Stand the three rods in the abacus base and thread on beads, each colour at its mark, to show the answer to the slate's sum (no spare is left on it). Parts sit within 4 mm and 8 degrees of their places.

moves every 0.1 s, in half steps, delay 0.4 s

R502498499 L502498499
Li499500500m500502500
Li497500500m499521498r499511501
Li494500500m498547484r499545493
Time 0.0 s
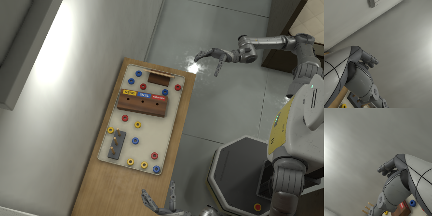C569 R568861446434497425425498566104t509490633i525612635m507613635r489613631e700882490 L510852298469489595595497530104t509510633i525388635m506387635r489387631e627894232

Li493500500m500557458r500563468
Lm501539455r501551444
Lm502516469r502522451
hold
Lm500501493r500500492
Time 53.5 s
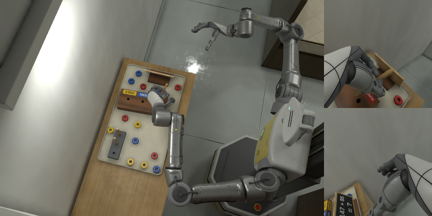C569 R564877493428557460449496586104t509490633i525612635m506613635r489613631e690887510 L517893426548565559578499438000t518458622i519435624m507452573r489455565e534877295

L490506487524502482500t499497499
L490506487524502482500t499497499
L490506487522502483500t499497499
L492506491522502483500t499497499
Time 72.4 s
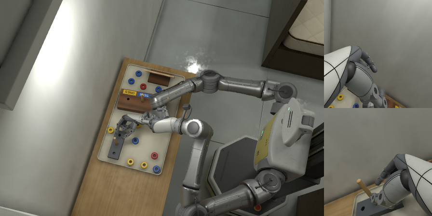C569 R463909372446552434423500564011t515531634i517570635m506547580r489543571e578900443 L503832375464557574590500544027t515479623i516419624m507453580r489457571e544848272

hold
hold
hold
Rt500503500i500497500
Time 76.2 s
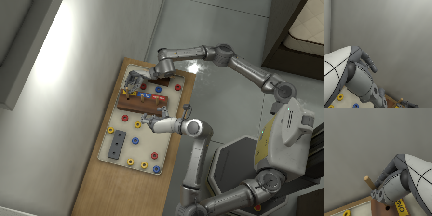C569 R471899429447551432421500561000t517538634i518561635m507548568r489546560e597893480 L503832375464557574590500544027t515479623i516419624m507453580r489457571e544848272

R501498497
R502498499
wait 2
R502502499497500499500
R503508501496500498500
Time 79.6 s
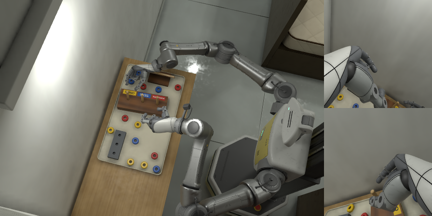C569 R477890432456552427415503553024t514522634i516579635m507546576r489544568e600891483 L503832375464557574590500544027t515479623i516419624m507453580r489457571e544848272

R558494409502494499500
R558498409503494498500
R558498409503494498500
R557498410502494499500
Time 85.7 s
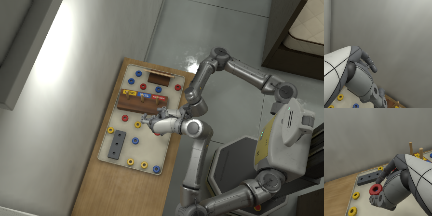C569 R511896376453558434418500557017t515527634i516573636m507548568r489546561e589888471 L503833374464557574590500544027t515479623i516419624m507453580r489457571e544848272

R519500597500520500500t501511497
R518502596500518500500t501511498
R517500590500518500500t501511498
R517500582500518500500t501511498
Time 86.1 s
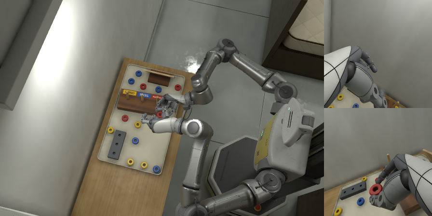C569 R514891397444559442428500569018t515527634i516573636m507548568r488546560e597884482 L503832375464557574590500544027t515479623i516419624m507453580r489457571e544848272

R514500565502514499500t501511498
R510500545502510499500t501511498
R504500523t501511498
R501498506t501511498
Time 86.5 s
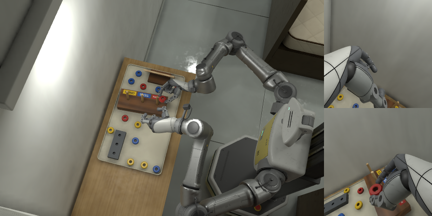C569 R517892418436558450439500579018t515527634i516573636m507548568r488546560e609883492 L503832375464557574590500544027t515479623i516419624m507453580r489457571e544848272

Rt500511498
Rt500511498
Rt500511497
Rt500511497
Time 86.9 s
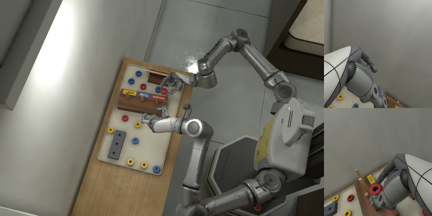C569 R518892427434559454443500582018t515527634i516573636m507548568r488546560e616882497 L503832375464557574590500544027t515479623i516419624m507453580r489457571e544848272

Rt500511497
R502498496t500511498
Rt500511498
Rt500511498
Rt500511498
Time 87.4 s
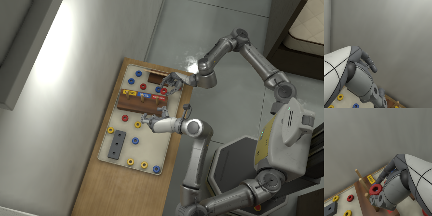C569 R518892427434559454443500582018t515527634i516573636m507548568r488546560e616882497 L503832375464557574590500544027t515479623i516419624m507453580r489457571e544848272

Rt500511498
R494500494t500511498
R479500484t500511497
R468500477t500511497
R466502476t500511497
R475508480t500511498
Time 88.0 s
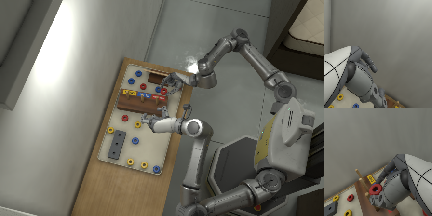C569 R518892426434559454443500582018t515527634i516573636m507548568r488546560e615882497 L503832375464557574590500544027t515479623i516419624m507453580r489457571e544848272

R490516490t500511498
R499526498t500511498
R502538499t500511498
R502550499t500511498
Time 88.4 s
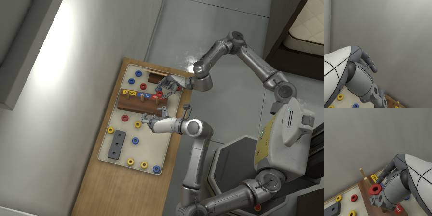C569 R512893422434559454443500582018t515527634i516573636m507548568r488546560e609883492 L502832375464557574590500544027t515479623i516419624m507453580r489457571e544848272

R502562499t500511498
R503566501t500511497
R503564501t500511497
R503554501t500511498
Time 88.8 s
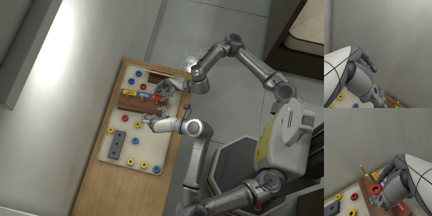C569 R510899421434559454443500582018t515527634i516573636m507548568r488546560e608886491 L503832375464557574590500544027t515479623i516419624m507453580r489457571e544848272

R502542499t500511498
R502526499t500511498e505528497
Rt500511498e503520498
Rt500511498
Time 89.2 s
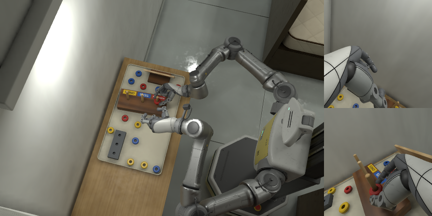C569 R510913421434559454443500582018t515527634i516573636m507548568r488546560e610895491 L503832375464557574590500544027t515479623i516419624m507453580r489457571e544848272

Rt500511497
Rt500511497
R502498499500498500500t500506499i501494499
R502498499500496500500t500500501i500499500
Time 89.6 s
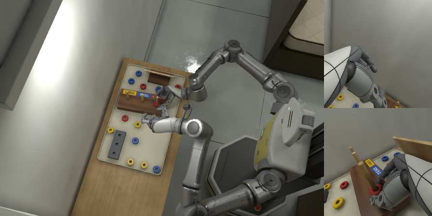C569 R510919421434559454443500582018t515527634i516573636m507548568r488546560e611900491 L503832375464557574590500544027t515479623i516419624m507453580r489457571e544848272

R501498502500494500500t500499500i500501500
R501498502500494500500
R503500501500494500500t500499500i500501500
R502500499500492500500t500499500i500501500
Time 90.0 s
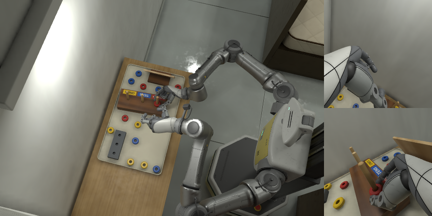C569 R510919421434559454443500582018t515527634i516573636m507548568r488546560e611900491 L503832375464557574590500544027t515479623i516419624m507453580r489457571e544848272

R508490507t499495500i500505500m500500501r500500501
R522476515i500506500m500499506r500498505
R534456520500504500500r501497507
R543434524500512500500t500499500m500500507r501498507
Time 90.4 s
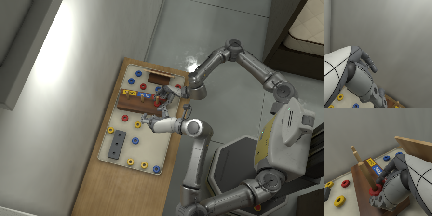C569 R510919421436559451439500579021t514525634i516575636m507548568r488546560e613899492 L503832375464557574590500544027t515479623i516419624m507453580r489457571e544848272

R545418523500522500500m499500506r500499506
R541408520500530500500m499500505r500500504
R543412519500534500500m500500503
R551422521500536500500m500500502
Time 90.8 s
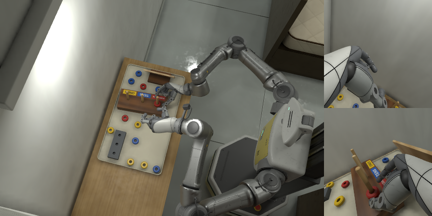C569 R514915424436559450439500579027t514520634i516581636m507547573r489544565e616896495 L503832375464557574590500544027t515479623i516419624m507453580r489457571e544848272

R563446529500538500500e489440497
R574470536500538500500e507420505
R575500538500538500500e513424506
R568528535502538499500e501450497
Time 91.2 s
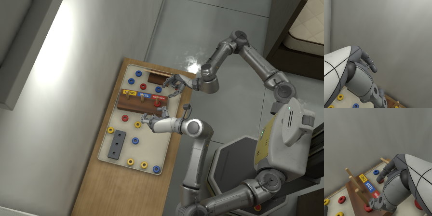C569 R523897429428559464455500590028t514520634i516581636m507547579r489543571e615885496 L503832375464557574590500544027t515479623i516419624m507453580r489457571e544848272

R554558527502538499500e483468487
R539580517501538497500e463454471
R529590511501536497500e446434450
R527590510501536497500e436438437
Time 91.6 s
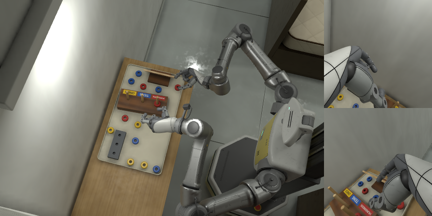C569 R538890438420558485482501598028t514520634i516581636m507547580r489543571e616870497 L503832375464557574590500544027t515479623i516419624m507453580r489457571e544848272

R525578511499532498500e442462439
R518558508499524498500e453484451
R513536506501516497500e470496471
R508514502e486500487
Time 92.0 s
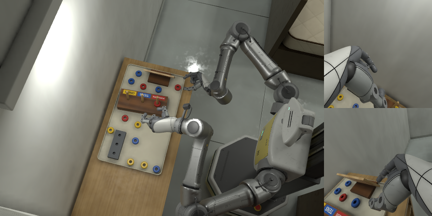C569 R547906443419558506508500600028t514520634i516581636m507547580r489543571e610860491 L503832375464557574590500544027t515479623i516419624m507453580r489457571e544848272

R504504500
hold
hold
R481506504e495492491
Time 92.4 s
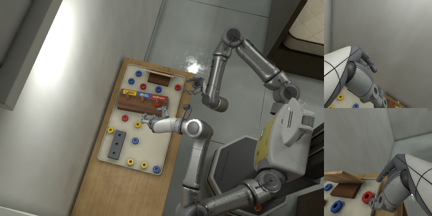C569 R550920446422558521526500596028t514520634i516581636m507547580r489543571e600855481 L503832375464557574590500544027t515479623i516419624m507453580r489457571e544848272

R463516507e488484484
R457524509e483482475
R460528507e482488476
R469526506e482492476
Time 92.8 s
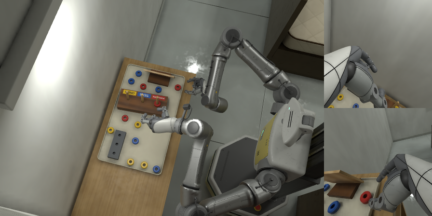C569 R550921446422559522527500596028t514520634i516581636m507547580r489543571e599855481 L503832375464557574590500544027t515479623i516419624m507453580r489457571e544848272

R482524505e483490475
R495514503
hold
hold
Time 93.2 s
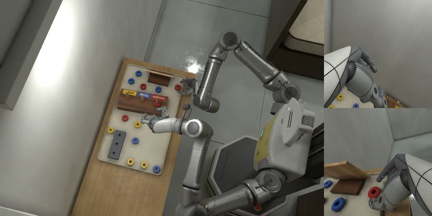C569 R541926448422559522527500596028t514520634i516581636m507547580r489543571e596851476 L502832375464557574590500544027t515479623i516419624m507453580r489457571e544848272

hold
Rt500502500i500497500
Rt501505500i500493500
Rt501505500
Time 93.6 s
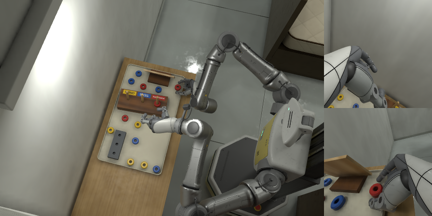C569 R539929448422559522527500596028t514520634i516581636m507547580r489543571e594850473 L503832375464557574590500544027t515479623i516419624m507453580r489457571e544848272

Rt501505500i500493500
Rt501504500i500493499
Rt501504500i500495499
Rt500503499i500495499
Rt501508498i501491498m500500497r500500498
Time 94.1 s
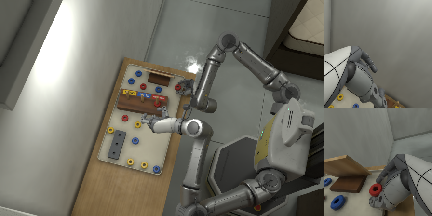C569 R539929448422559522527500596021t514524634i516576636m507547580r489543571e594850473 L503832375464557574590500544027t515479623i516419624m507453580r489457571e544848272

R502496499t501512497i502487497r500500497
R502480499t501512498m500500496r500500497e501474490
R501458497500498500500t501512498m500500497r500500497e508450486
R501438486500492500500t501512498m500500497r500500497e516442488
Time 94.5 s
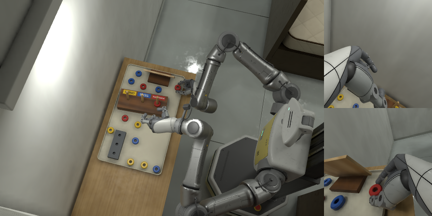C569 R539929448422559522527500596018t514526634i516573636m507547580r489543571e594850473 L503832375464557574590500544027t515479623i516419624m507453580r489457571e544848272

R501426469500486500500t501512497m500500497r500500497
R499422454500480500500t501512497m500500497r500501497
R497422446500474500500t501512497m500500497r500501497
R497424442500472500500t501512498m500500497r500501497
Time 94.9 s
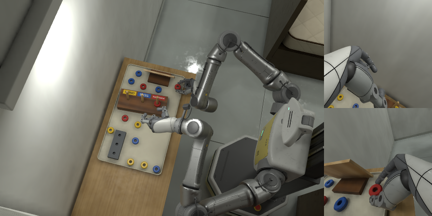C569 R539925448422559521526500596017t515526634i517572636m507547576r489543567e595844471 L502832375464557574590500544027t515479623i516419624m507453580r489457571e544848272

R493426444500472500500t501512498m500500497
R478432450500470500500t501512498m500501497r500501498
R464442456498466501500t501512497
R445462472498468501500t501512497m500501499r500502499
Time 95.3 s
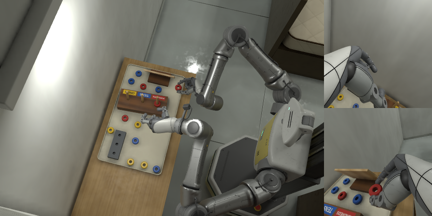C569 R538909438420559509512500599017t515526634i517572636m507547572r489544563e601832470 L503832375464557574590500544027t515479623i516419624m507453580r489457571e544848272

R431480484498472501500
R436494497501478502500
R453500502501484502500
R479502503
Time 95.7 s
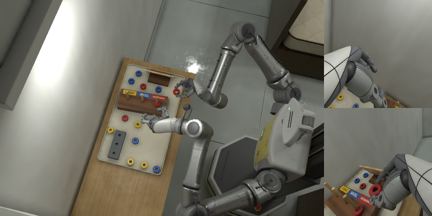C569 R534894426420559491489500599018t515526634i517572636m507548568r489545561e607823470 L503832374464557574590500544027t515479623i516419624m507453580r489457571e544848272

hold
R501500502
hold
R497500499
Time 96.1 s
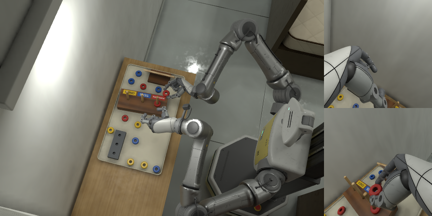C569 R520892423423559478473500596018t515526634i517572636m507549568r489547560e608825472 L502833375464557574590500544027t515479623i516419624m507453580r489457571e544848272

R483498494
R466498489
R461502488
R466508489498498501500
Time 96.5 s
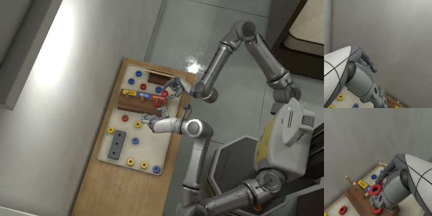C569 R519892423422559477472500596018t515526634i517572636m507549568r489547560e608825473 L503832375464557574590500544027t515479623i516419624m507453580r489457571e544848272

R481516495
R496526500
R503540501
R503554501
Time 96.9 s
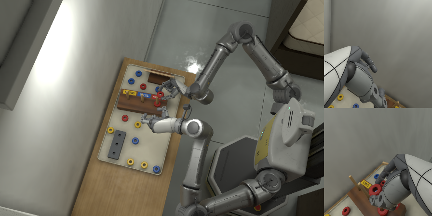C569 R513893421423559478472500596018t515526634i517572636m507549568r489547560e604827470 L503832375464557574590500544027t515479623i516419624m507453580r489457571e544848272

R503564501
R503568501
R503556501
R504540500
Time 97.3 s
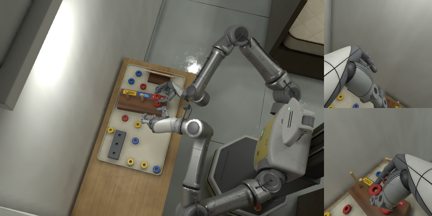C569 R510899421423559476471501596018t515526634i517572636m507549568r489547560e600831469 L503832375464557574590500544027t515479623i516419624m507453580r489457571e544848272

R504520500
R503504501
hold
hold
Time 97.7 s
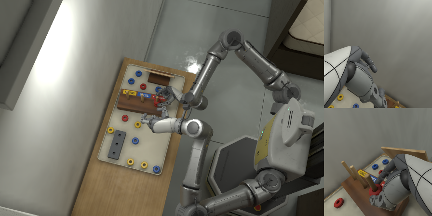C569 R510913421423559476471501596018t515526634i517572636m507549568r489547560e595840468 L502832375464557574590500544027t515479623i516419624m507453580r489457571e544848272

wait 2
R502498499500504500500t500506499i500494499
R502498499500506500500t500499500i500499500
R502500499500506500500i500501500
R502500499500506500500e491496484
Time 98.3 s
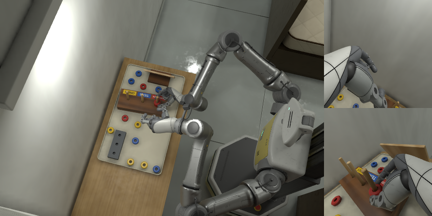C569 R510915421423559476471501596018t515526634i517572636m507549568r489547560e594841468 L503832375464557574590500544027t515479623i516419624m507453580r489457571e544848272

R502498499500508500500t500499500i500501500e489500485
R504494500500508500500i500501500e492502491
R518484503t499495500i500505500m500500501
R537472504t499495500i500507500m500499506r500498505
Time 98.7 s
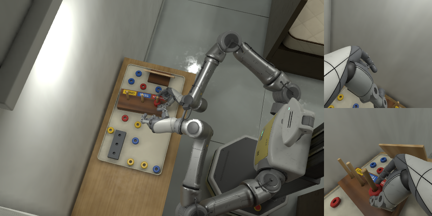C569 R510915421422559479475501597020t514525634i517573636m507549568r489547560e593842467 L503832375464557574590500544027t515479623i516419624m507453580r489457571e544848272

R552466482502502499500m500498508
R559468455501504497500t500499500i500502499m500499508r500499506
R557478426500506496500t500501500m500500506r500499506
R545492410501510495500r500499505
